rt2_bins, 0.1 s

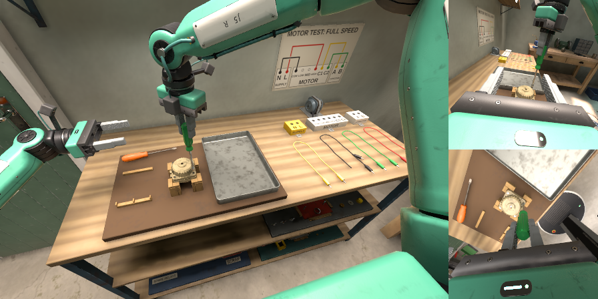R 551 -27 277, 1 1 -100, -72 -70 -1, 21. L 618 152 259, 0 -100 2, -100 0 0, 75. Base. Camera 136 -20 582, 71 -19 -68, -26 -97 0

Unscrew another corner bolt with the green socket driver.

0 128 128 128 128 128 106 255 128 128 128 128 128 128 80 128 128 128
